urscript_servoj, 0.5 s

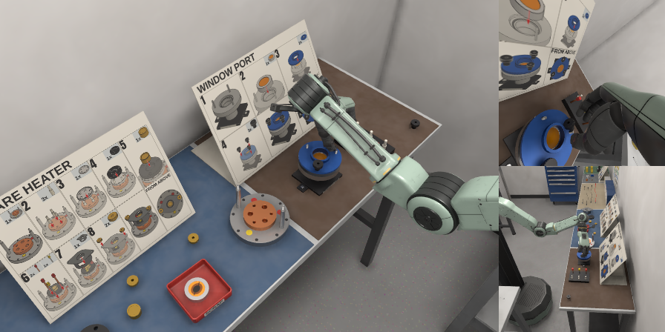R joints -17 40 72 -43 -111 55, 700 52 1010, -23 -14 -96, 51 -86 0, 36, tips 19 29 149, 31 84 150, 8 83 149, -13 48 80. Torso joints 716. Camera 90 686 1899, 55 -34 -76, -53 -85 0
servoj([-0.2938, 0.6996, 1.2556, -0.7467, -1.9316, 0.9584])
rq_move(176)
set_thumb([0.019, 0.029, 0.149])
set_index([0.031, 0.084, 0.150])
set_middle([0.008, 0.083, 0.149])
set_ring([-0.013, 0.048, 0.080])
set_torso([0.716])

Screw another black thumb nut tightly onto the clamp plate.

servoj([-0.3104, 0.9156, 0.8007, -0.8063, -1.9532, 0.9709])
set_middle([0.009, 0.083, 0.149])
set_ring([-0.013, 0.048, 0.079])
